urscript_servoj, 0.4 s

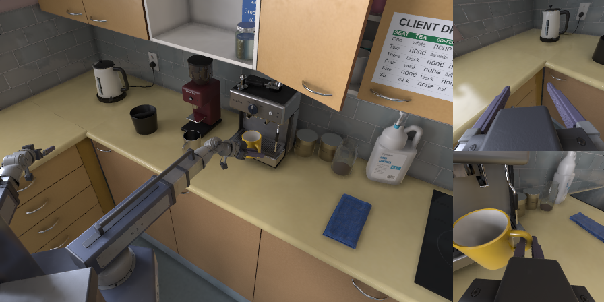R joints 46 63 66 -45 -42 54, 457 -759 1040, 17 -87 -47, -98 -19 0, 11. L joints 0 3 15 0 -27 0, 680 171 1043, 89 0 -46, 0 -100 0, 80. Torso joints 662. Camera -498 -420 1906, 75 -15 -65, -20 -98 0
servoj([0.8065, 0.063, 0.066, -0.7938, -0.7316, 0.9388]) # right
rq_move(219) # right
servoj([0.0030, 0.003, 0.015, 0.0051, -0.4761, -0.0081]) # left
rq_move(0) # left
set_torso([0.662])

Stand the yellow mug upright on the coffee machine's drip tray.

servoj([0.7675, 0.089, 0.092, -0.8209, -0.7650, 0.9922]) # right
rq_move(255) # right
servoj([0.0036, 0.003, 0.015, 0.0070, -0.4759, -0.0098]) # left
